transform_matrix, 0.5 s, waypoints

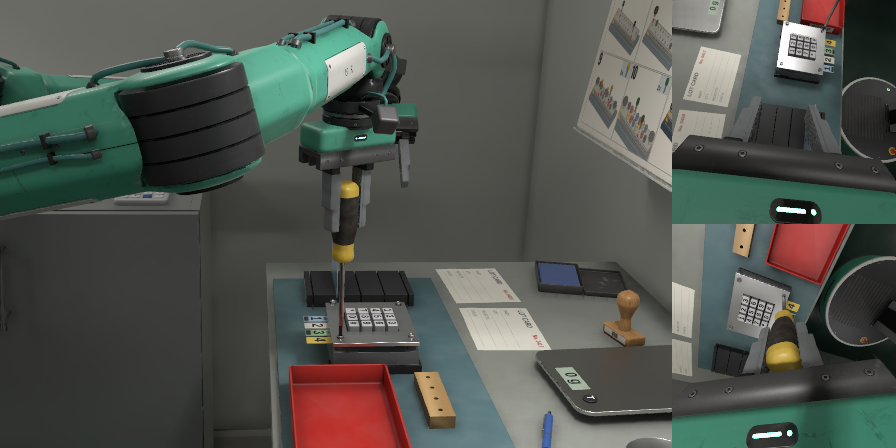R 603 -37 216, -1 1 -100, -87 -50 0, 29. L 689 224 197, -1 -70 -72, -100 1 0, 52. Base. Camera 485 -1105 559, 10 95 -31, 100 -9 3
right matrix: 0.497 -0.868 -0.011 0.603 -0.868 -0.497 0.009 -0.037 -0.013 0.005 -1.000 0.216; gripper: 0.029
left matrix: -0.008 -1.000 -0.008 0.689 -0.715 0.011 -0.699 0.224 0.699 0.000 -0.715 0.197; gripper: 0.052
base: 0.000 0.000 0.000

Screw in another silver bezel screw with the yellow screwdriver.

right matrix: 0.956 -0.294 -0.025 0.603 -0.294 -0.956 0.004 -0.038 -0.025 0.004 -1.000 0.223; gripper: 0.019
left matrix: -0.008 -1.000 -0.008 0.689 -0.716 0.011 -0.698 0.224 0.699 0.000 -0.716 0.197
